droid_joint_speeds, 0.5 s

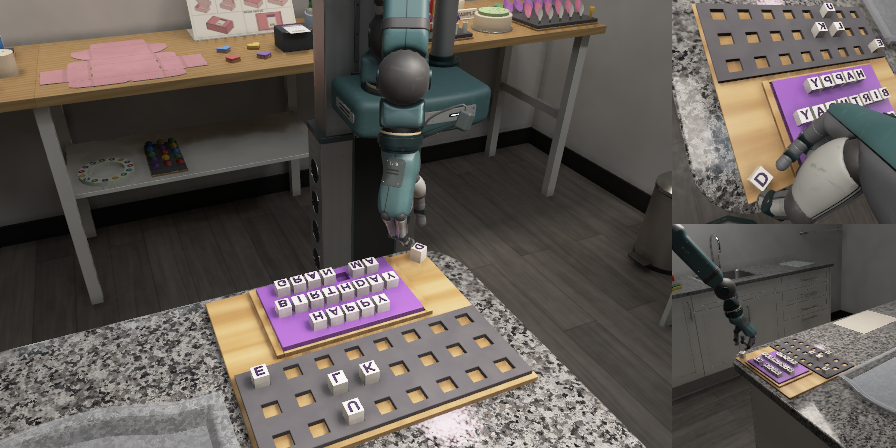R joints 22 20 124 23 32, 467 -132 66, -17 41 -90, 59 -69 -43, 14, tips 15 26 124, 15 68 125, 6 43 74. Torso joints 682. Base. Camera 1143 -484 561, -80 26 -54, 31 95 0

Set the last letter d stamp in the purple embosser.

[-0.10, -0.08, 0.16, -0.41, -1.16, 0.85, 0.000, 0.000, 0.000, 0.000, 0.000, 0.000, 0.000, 0.000, 0.000, 0.000, 0.000, 0.000, 0.000]
